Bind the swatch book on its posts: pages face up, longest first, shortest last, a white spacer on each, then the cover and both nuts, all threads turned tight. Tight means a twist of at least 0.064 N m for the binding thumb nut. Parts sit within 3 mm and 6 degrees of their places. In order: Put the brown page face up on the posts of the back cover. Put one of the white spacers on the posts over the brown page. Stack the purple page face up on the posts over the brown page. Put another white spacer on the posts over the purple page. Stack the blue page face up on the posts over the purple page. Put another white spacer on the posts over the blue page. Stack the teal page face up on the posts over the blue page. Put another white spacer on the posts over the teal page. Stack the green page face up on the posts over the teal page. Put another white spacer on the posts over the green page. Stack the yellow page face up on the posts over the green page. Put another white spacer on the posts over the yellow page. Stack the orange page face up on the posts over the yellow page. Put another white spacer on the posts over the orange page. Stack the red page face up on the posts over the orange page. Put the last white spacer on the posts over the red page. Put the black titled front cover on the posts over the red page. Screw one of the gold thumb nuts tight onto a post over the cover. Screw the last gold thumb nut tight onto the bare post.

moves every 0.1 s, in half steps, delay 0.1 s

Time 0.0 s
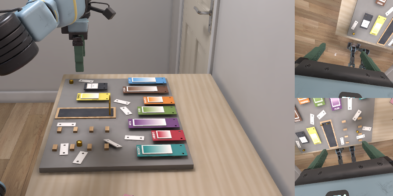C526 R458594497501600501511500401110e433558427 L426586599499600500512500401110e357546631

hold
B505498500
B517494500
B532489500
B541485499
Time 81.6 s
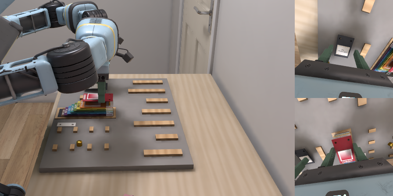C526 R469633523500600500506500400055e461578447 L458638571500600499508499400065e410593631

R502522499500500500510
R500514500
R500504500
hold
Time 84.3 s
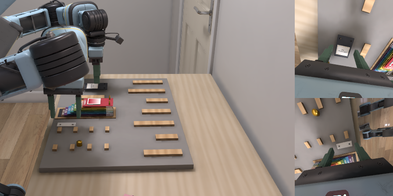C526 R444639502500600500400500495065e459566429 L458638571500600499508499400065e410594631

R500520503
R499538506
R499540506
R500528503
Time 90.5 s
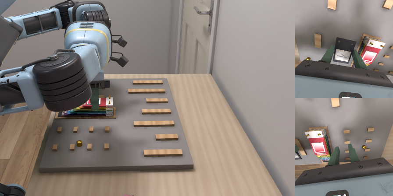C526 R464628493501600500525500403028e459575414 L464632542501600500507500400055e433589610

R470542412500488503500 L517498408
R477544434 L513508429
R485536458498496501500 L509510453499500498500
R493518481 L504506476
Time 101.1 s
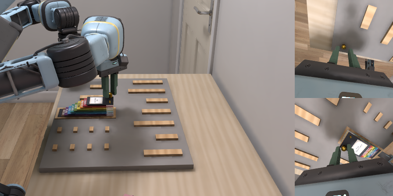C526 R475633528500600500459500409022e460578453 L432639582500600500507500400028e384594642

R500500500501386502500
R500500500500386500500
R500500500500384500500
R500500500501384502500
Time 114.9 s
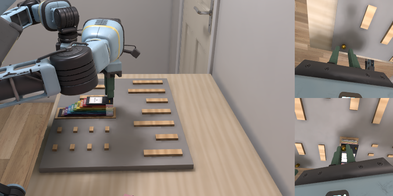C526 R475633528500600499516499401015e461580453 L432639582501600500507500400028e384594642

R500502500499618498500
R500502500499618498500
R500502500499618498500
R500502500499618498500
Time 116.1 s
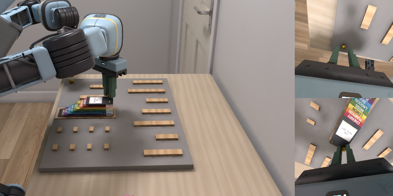C526 R475633528500600500441500581015e458569454 L432639582500600500507500400028e384594642

R500502500499620498500
R500502500499618498500
R500502500499620498500
R500502500499620498500
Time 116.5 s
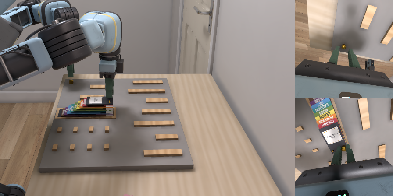C526 R474633528500600500526500596015e456565456 L432639582501600500507500400028e384594642

R502502499499620498500
R502502499500618500500
R503502500500616500500e483472513
R503502500499594498500
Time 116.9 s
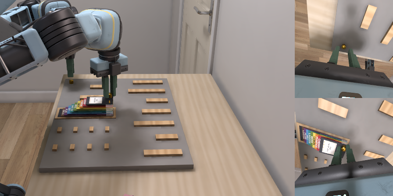C526 R474633528500600500592500540015e452559458 L432639582501600500507500400028e384594642

R503502500499566498500
R500502500500536500500
hold
hold
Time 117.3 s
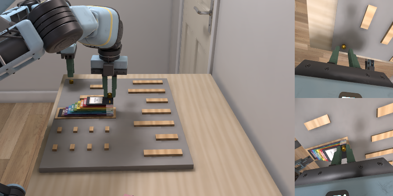C526 R474633528500600500600500498015e451557459 L432639582501600500507500400028e384594642

R500502500500474500510
R500502500500446500507
R501502502500416500500
R500500500500392500500
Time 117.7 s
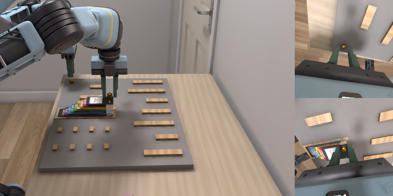C526 R474634528500600500597500525022e453559458 L432639582500600500507500400028e384594642

R500500500501382502500
R500498500501382502500
R500498500500382500500
R500500500500382500500
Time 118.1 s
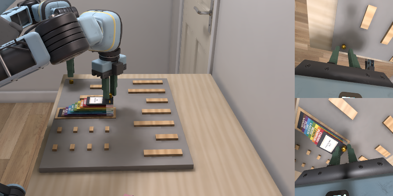C526 R475633528500600500533500594022e456565455 L432639582501600500507500400028e384594642

R500502500501380502500e509520495
R500500500501380502500
R500500500500382500500
R500500500500382500500
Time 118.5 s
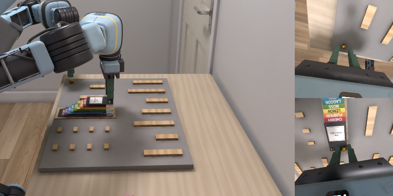C526 R475633528500600500456500590022e458570454 L432639582500600500507500400028e384594642

R500500500501380502500
R500500500501380502500e506516498
R500500500500380500500
R498500501500380500500
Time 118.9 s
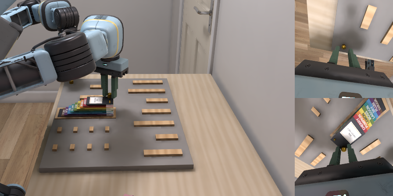C526 R475633528500600500402500522022e459574454 L433639582501600500507500400028e384594642

R498500501501382502500
R500500500501382502500
R500500500500382500500e503512500
R500500500500382500500
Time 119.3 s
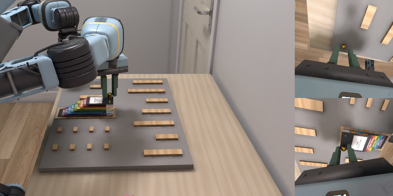C526 R475633528500600500429500430022e460578453 L432639582500600500507500400028e384594642

R500498500500380500500
R500500500500380503500e501508502
R500500500500380503500
R500500500500384500486
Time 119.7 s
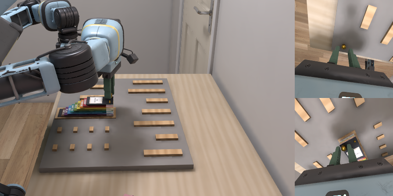C526 R475633528500600500499500400022e461580453 L432639582501600500507500400028e384594642

R500502500500406500500
R500500500501436502500
R500500500500486500500
R500500500500536500500
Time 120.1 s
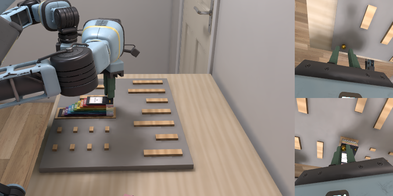C526 R475633528500600500556500417015e461582453 L432639582500600500507500400028e384594642

R498502501500576500500
R500502500499600498500e497486502
R500502500499608498500
R500502500500612500500
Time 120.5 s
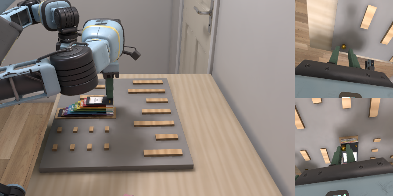C526 R475633528500600500499500400015e461579453 L432639582501600500507500400028e384594642

R500502500500612500500
R500502500499610498500
R500502500499612498500e495482504
R500502500499612498500
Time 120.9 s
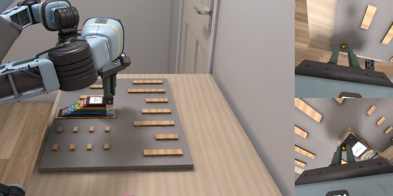C526 R475633528500600500425500434015e460577453 L432639582500600500507500400028e384594642

R500502500500610500500
R499502498500610500500
R499502498499612498500
R500502500499612498500
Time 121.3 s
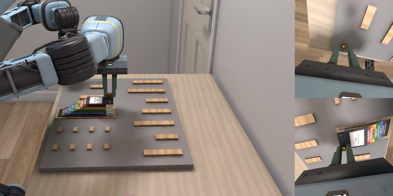C526 R475633528500600500402500522015e459574454 L432639582501600500508500400028e384594642

R500502500500612500500e494480505
R500502500500612500500
R500502500499612498500
R500502500499612498500
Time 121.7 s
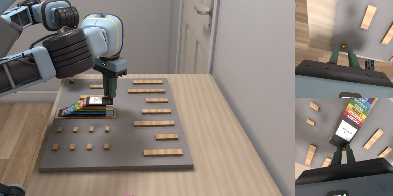C526 R475633528500600500442500581015e458570454 L432639582501600500507500400028e384594642

R498502501499610498500
R498502501499610498500
R500502500500610500500
R500502500500610500500e488474507
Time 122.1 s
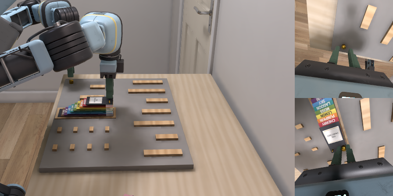C526 R475633528500600500521500598015e456566455 L432639582500600500507500400028e384594642

R500502500499594498500
R501500502499574498500
R501500502500554500500
R501500502502538499500
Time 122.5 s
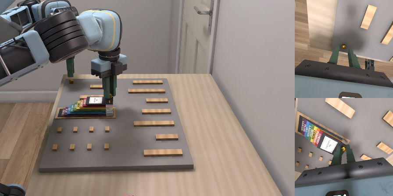C526 R474633528500600499578501563015e454562457 L432639582501600500507500400028e384594642

R500500500502524499500
R500500500500514500500
hold
R501500502500502500500
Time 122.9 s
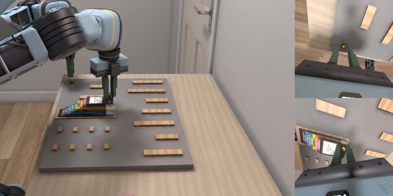C526 R474633528500600500585500553015e454561457 L432639582500600500507500400028e384594642

hold
hold
R500500500500500500510
R500500500500500500508
hold
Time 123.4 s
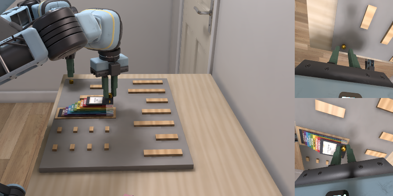C526 R475633528500600500585500553025e454561457 L432639582501600500507500400028e384594642

hold
hold
hold
R500476497
R501456489500496500500
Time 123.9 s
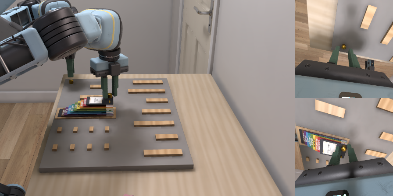C526 R475630528500600500585500553023e453560457 L433639582500600500507500400028e384594642

R501456466500470500500
R503470442500440500500
R507482424501424502500
R506492417500420503500
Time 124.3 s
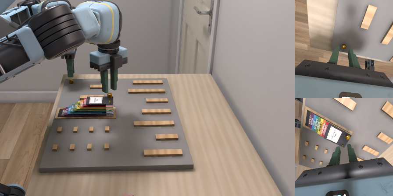C526 R475624517500600500560500580023e455558444 L432639582501600500507500400028e384594642

R504496414498418501500
R504494414500416500500
R505494415501416502500e498512413
R507496414501416502500e495514418
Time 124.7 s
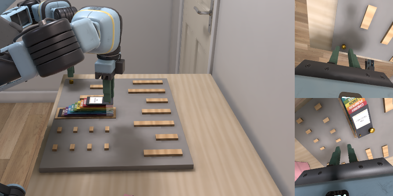C526 R477623498500600500501500600023e456560424 L432639582501600500507500400028e384594642

R505496415498418501500e492518421
R504496414498418501500e487520421
R505496418501420502500e483520422
R506496422501424502500
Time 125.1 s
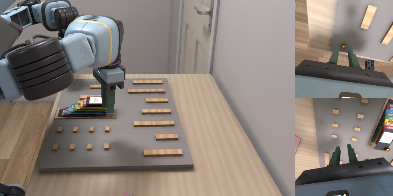C526 R478622479500600500443500582023e453565407 L432639582501600500507500400028e384594642

R504496436500438500500
R503498458500458500500
R501498479498478501500
R501500494
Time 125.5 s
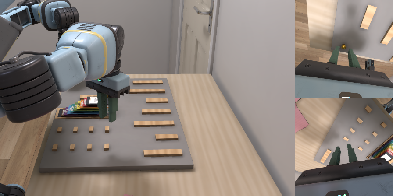C526 R478622469500600500419500559023e450568398 L432639582500600500508500400028e384594642

hold
hold
L498520501
L498538501498500501500
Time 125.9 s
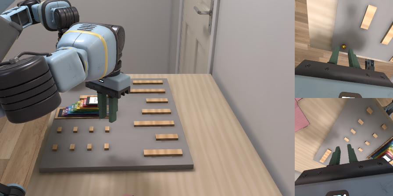C526 R478622469500600500419500559023e450568398 L432640582501600500507500400028e384594642

L498538501
L501528502
L500514500
hold
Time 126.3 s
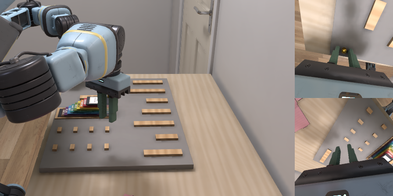C526 R478622469500600500419500559023e450568398 L432647582500600499507499400028e383596642

L500500500
L500500500501500502481
hold
hold
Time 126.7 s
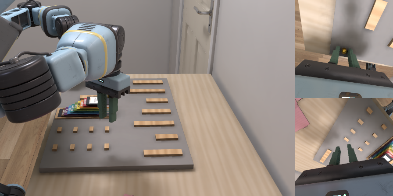C526 R478622469500600500419500559023e450568398 L432647582499600500507500400015e384596642

hold
hold
L500500500499500498493
hold
hold
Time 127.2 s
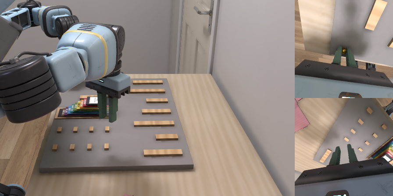C526 R478622469500600500419500559023e450568398 L432647582500600499508499400015e383596642

hold
L504476495
L511454484
L530456454
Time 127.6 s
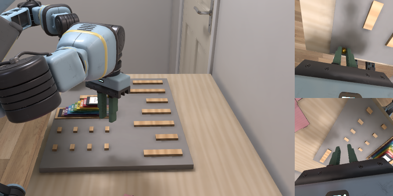C526 R478622469500600500419500559023e450568398 L433642581500600500508500400015e386595642

L548470425
L558478412e622486449
L560480411e613482440
L558480412e604484432
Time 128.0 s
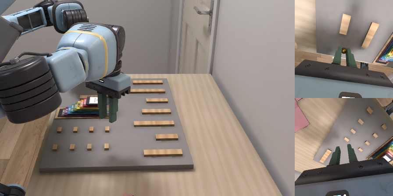C526 R478622469500600500419500559023e451568398 L445636563499600500508500400015e410592631

R500498500 L557480410e595484427
L557482410e585484424
L557480410
L558480412
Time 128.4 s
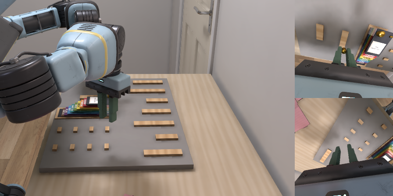C526 R478622469500600500419500559023e450568398 L457632544499600500508500400015e430589615

L558480412
L557482413
L555482417
L543484434e530482431
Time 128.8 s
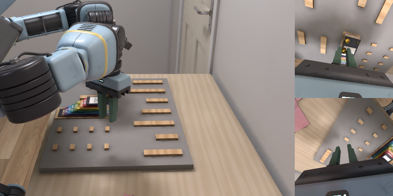C526 R478622469500600500419500559023e450568398 L471627523499600500508500400015e442586595

L529490455
L516494478
hold
hold
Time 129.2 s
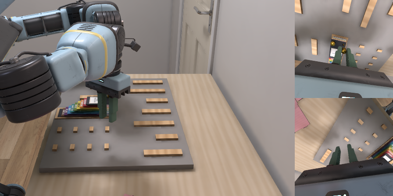C526 R478622469500600500419500559023e450568398 L474626519500600500508500400015e444584589

hold
hold
L502514503
L504526505498500501500
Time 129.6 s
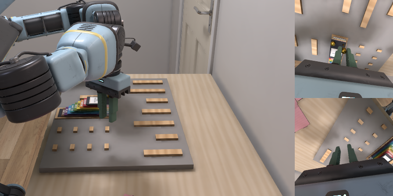C526 R478622469500600500419500559023e450568398 L474628519500600500508500400015e444585589

L502526503
L501520502
L500516500
L500512500
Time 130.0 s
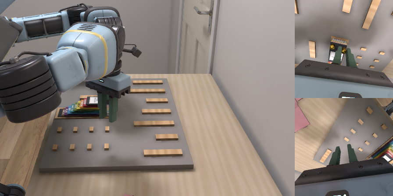C526 R478622469500600500419500559023e450568398 L474632519500600499508499400015e444588590

L500508500
L500508500
L500508500
L500510500
hold
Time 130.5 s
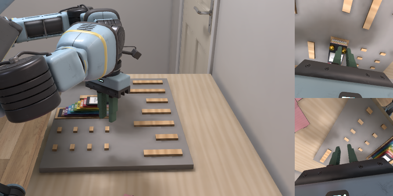C526 R478622469500600500419500559023e450568398 L475633519500600499508499400015e444588590

hold
L498492501
L498476501
L499464498
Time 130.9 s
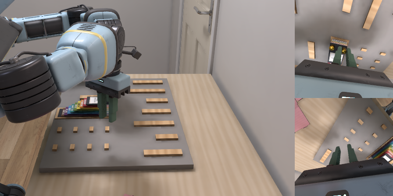C526 R478622469500600500419500559023e450568398 L474632519500600499508499400015e444587590

L499468498
L500482500
hold
hold
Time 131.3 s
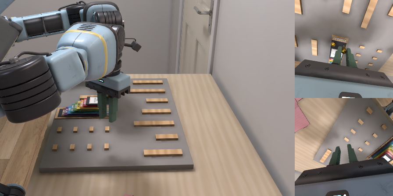C526 R478622469500600500419500559023e450568398 L474627519500600499508499400015e444585589

hold
hold
L500512500
L500524500
L500526500503500500500
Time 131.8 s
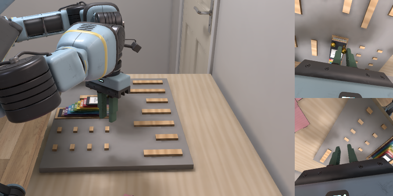C526 R478622469500600500419500559023e450568398 L474630519500600500508500400015e444587590

L500520500e500500500
L500514500
L500510500
L500510500
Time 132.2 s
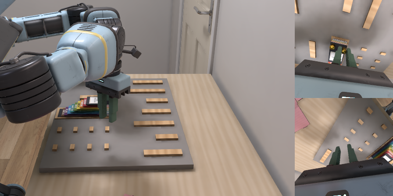C526 R478622469500600500419500559023e450568398 L474633519500600501508501400015e444587590

L500508500
L500506500
L500508500
hold
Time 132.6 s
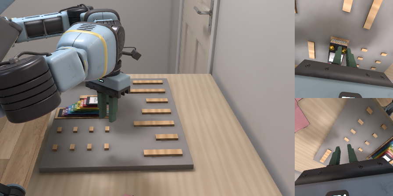C526 R478622469500600500419500559023e450568398 L474634519500600500507501400015e444588590

hold
L501502502500524500500
L501502502500552500500
L501502502500580500500
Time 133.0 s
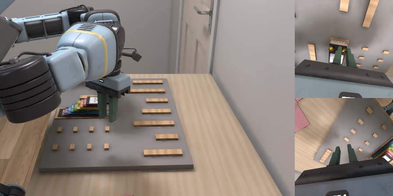C526 R478622469500600500419500559023e450568398 L474634519500600500489500401015e445589590

L501502502500602500500
L500502500500612500500e500500500
L500502500500612500500
L501502502500612500500
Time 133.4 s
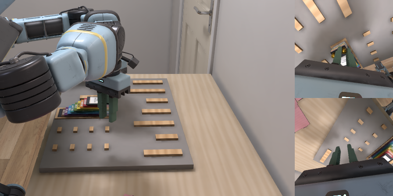C526 R478622469500600500419500559023e450568398 L474634519500600500421500439015e445590590

L501502502502612499500
L501502502502614499500e500502500
L501502502500612500500
L501502502500612500500
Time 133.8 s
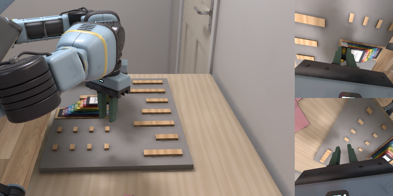C526 R478622469500600500419500559023e450568398 L474634519499600500404499529015e445591589

L501502502502614499500
L501502502502614499500e500500500
L501502502500612500500
L501502502500612500500
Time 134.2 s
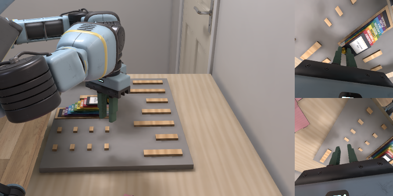C526 R478622469500600500419500559023e450568398 L474634519499600500449499586015e445592589

L501502502499612498500
L501502502499614498500e500502503
L501502502502614499500
L501502502502612499500
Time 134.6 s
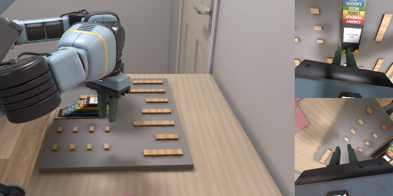C526 R478622469500600500419500559023e450568398 L474634519500600500541500591015e445593589

L501502502500610500500e500502500
L501502502500590500500
L501502502500564500500
L501502502500534500500
